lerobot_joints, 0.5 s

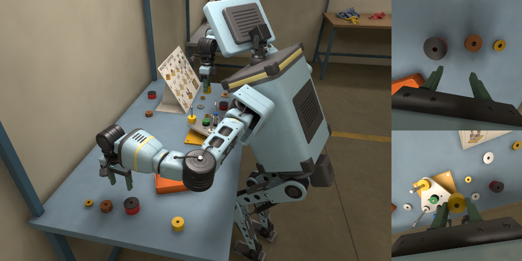R joints 151 9 -94 105 121 -84 75, 365 32 210, -1 0 -100, 30 -95 0, 40. L joints 141 102 -103 95 -94 97 -84, 336 651 71, 0 0 -100, 98 22 1, 62. Torso joints 371. Base. Camera -297 1064 774, 48 -68 -56, -82 -57 -1
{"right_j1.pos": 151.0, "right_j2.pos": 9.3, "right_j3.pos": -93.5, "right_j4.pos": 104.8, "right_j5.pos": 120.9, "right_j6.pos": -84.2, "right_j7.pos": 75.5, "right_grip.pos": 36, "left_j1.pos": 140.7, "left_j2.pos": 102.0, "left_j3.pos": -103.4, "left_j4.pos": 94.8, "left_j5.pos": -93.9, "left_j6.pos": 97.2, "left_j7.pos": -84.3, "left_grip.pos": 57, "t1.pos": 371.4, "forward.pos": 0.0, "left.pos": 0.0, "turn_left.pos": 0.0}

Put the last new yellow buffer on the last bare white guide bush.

{"right_j1.pos": 150.9, "right_j2.pos": 9.3, "right_j3.pos": -93.6, "right_j4.pos": 104.7, "right_j5.pos": 120.9, "right_j6.pos": -84.2, "right_j7.pos": 75.3, "right_grip.pos": 27, "left_j1.pos": 140.6, "left_j2.pos": 101.9, "left_j3.pos": -103.5, "left_j4.pos": 94.8, "left_j5.pos": -93.8, "left_j6.pos": 97.1, "left_j7.pos": -84.1, "left_grip.pos": 57, "t1.pos": 371.4, "forward.pos": -28.1, "left.pos": -50.5, "turn_left.pos": 10.7}
